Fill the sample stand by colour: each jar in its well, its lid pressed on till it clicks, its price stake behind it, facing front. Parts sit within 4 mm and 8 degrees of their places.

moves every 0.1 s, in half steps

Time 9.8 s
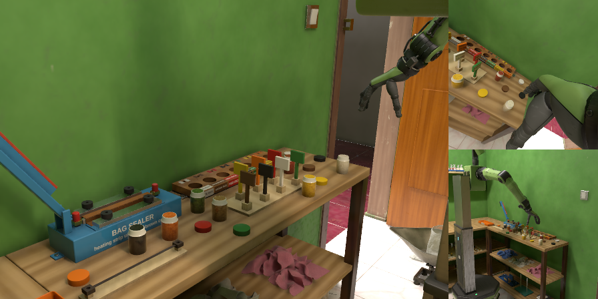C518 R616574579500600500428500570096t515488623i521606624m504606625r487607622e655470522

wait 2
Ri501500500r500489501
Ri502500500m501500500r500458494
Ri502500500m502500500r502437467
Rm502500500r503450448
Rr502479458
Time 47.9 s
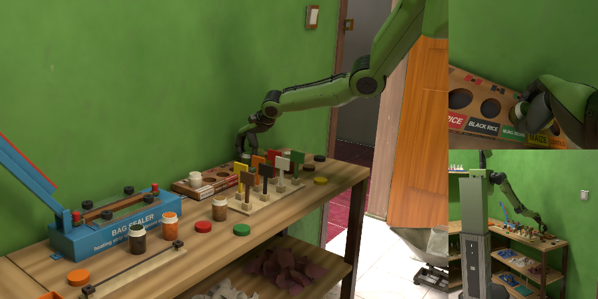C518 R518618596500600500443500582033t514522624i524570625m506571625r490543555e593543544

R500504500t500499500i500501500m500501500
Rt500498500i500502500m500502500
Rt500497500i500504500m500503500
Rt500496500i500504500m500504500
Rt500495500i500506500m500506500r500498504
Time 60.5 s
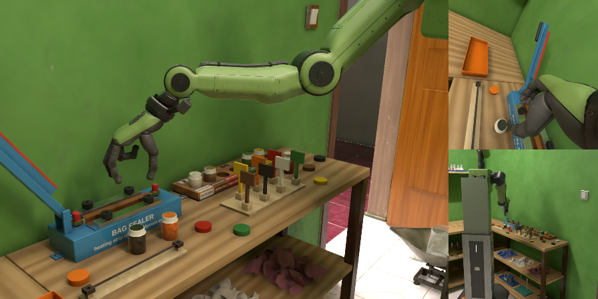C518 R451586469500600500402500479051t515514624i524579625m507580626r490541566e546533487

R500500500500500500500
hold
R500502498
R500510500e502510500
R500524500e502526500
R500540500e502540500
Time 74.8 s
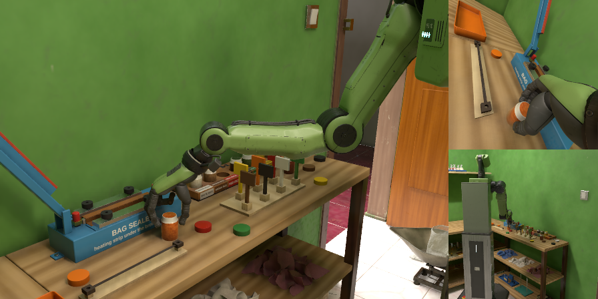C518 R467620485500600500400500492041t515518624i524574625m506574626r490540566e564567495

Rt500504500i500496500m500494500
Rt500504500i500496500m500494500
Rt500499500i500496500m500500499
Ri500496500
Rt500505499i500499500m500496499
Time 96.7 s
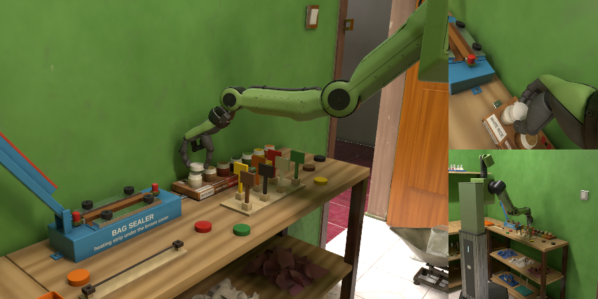C518 R479609552500600500404500529036t515521624i523572625m506571625r490542556e570553521

hold
R500498498500500500500
hold
R500502500
R500508500
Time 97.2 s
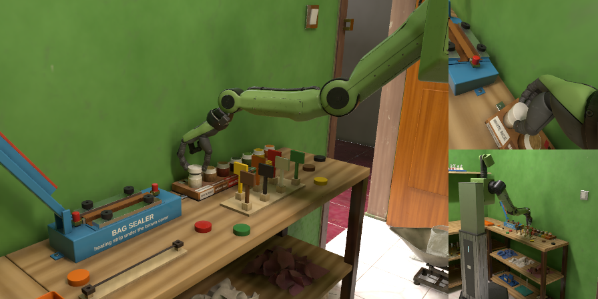C518 R478610550500600500403500526036t515521624i523572625m506571625r490543556e570553520

R500514502t500508499i500496500m501496499
R500518502t500503500i500499500m500499500
R500518502t500499500i500501500m500501500
R500512500t500498500i500502500m499502500
Rt500497500i500503500m500503500
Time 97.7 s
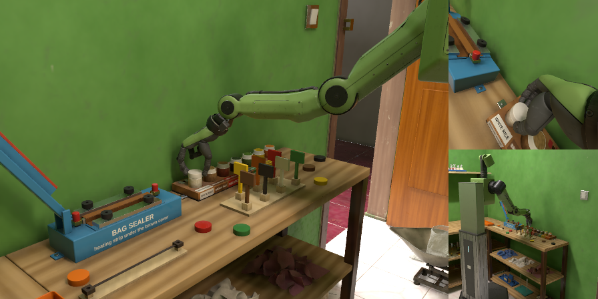C518 R478614550500600500404500526040t515519624i524573625m506573625r490543556e569552521

Ri500503500m500503500
Rm500503500r500499502
R500498500r500499505
R502484500i500501500r500499505
R507472497r500499506
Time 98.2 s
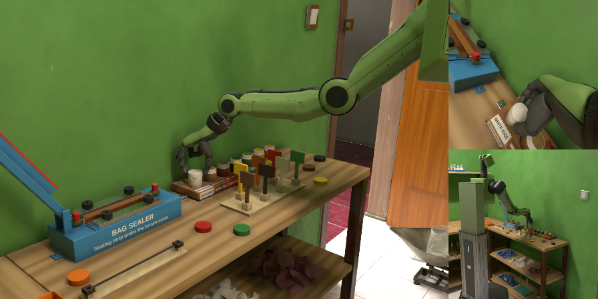C518 R478613550500600500404500526045t515517624i524576625m506577626r490542560e569552521

R521474494r500499505
R534490490r500499504
R534506490
R524516492
R511524496
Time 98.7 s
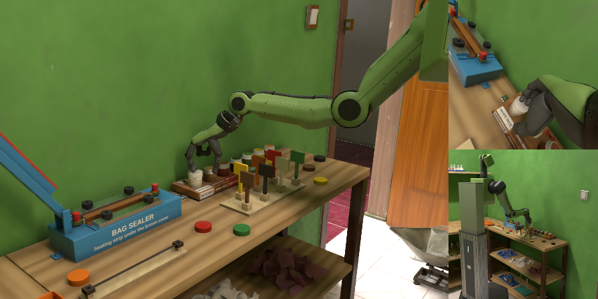C518 R484611548499600501404499526045t515516624i524577625m506577625r490541566e576559517

R502530498m501501500
R504540499499502496500
R506548499
R506550499i500503501
hold
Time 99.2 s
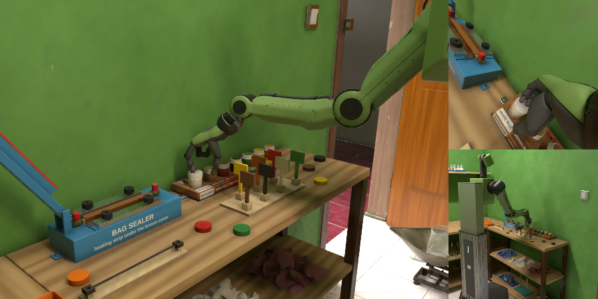C518 R483612548495600501404495527042t515516624i523574624m506574624r490541566e576559517

Ri500505502m501505502
Ri500506502m501506502
R510544500i501507502
R510528500496498487500i501508502m501507503
R512506502t500498500i501510502m501509503
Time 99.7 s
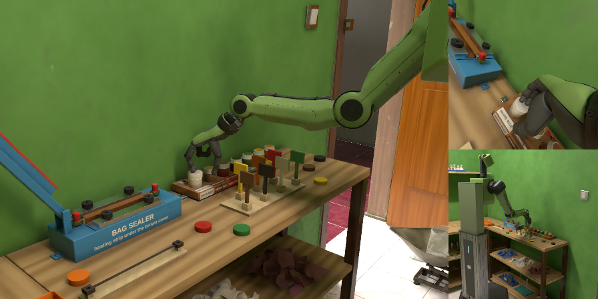C518 R484611548496600501404496527046t515516624i523577625m507578625r490541566e577559517

R520488514495504491500i501509501m500508502
R533474530495514495500i501507500m500506501
R556466550496524499500i500498500m500501500
R576470564496530501500i499495499m500496499
R585480572498532500500
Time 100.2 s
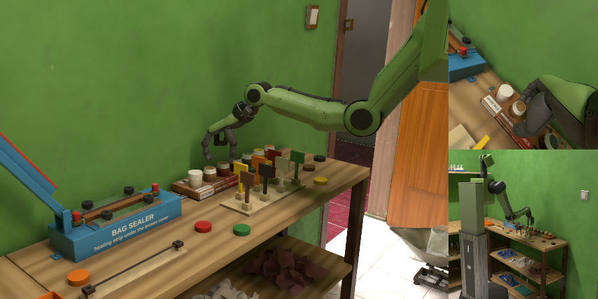C518 R495605557498600498409499542053t515515624i524582626m507583626r490541566e585565520

R584488576498532498500
R580492575500532498500m500498499
R580492577500534500500
R580490577500536500500
R578490574500536500500
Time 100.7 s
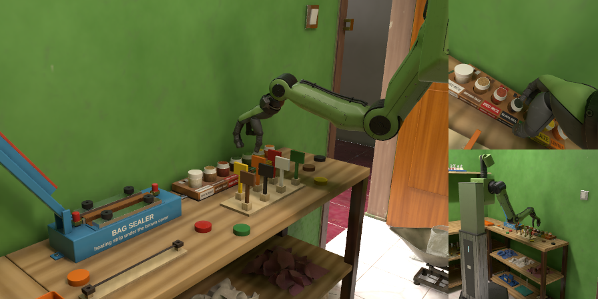C518 R519602578497600498429499570050t515514624i523579625m507579625r490541566e602569530

R575494570498538502500
R574498566498538502500
R575506562498538500500
R577512560498538500500
R580518563498538498500
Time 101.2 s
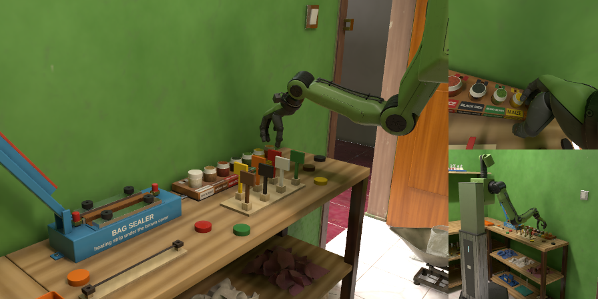C518 R539603595495600497457501590050t515514624i523579625m507579625r490541566e616568540

R582522563499538496500
R584522563501538496500
R585524561501538496500
R583526561501538496500
R581526561501538496500
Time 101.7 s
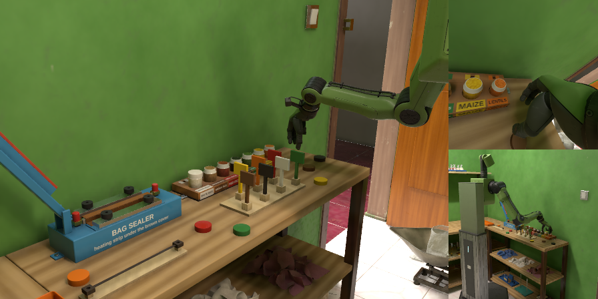C518 R561610611498600498491502600050t515514624i523579625m507579625r490541566e628564549

R579526560503536496500
R579528560503536496500
R579530558502538498500
R574528555502536498500
R560520543500528498500
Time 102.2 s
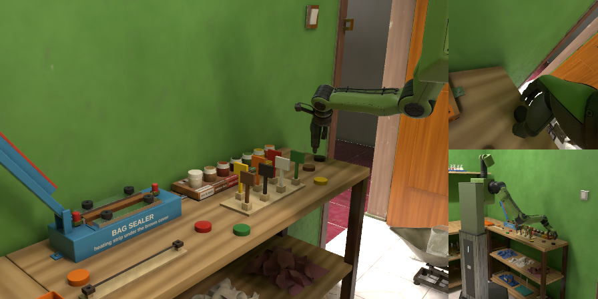C518 R581618626499600499524501597050t515514624i523579625m507579625r490541566e633560555

R544512530500520498500
R524504514500510498500
R509500506
hold
hold
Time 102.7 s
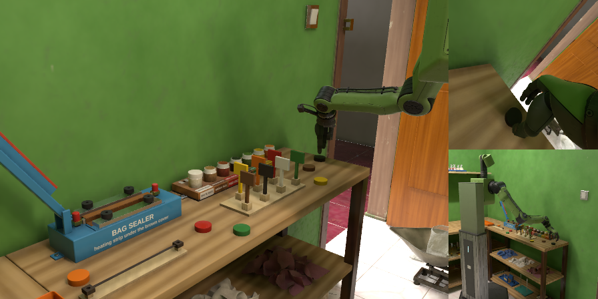C518 R585619629500600500530500595050t515514624i523579625m507579625r490541566e633558557

R500510500500494500500
R500520498500490500500
R500526498500488500500
R500526500500488500500
R500524500500488500500
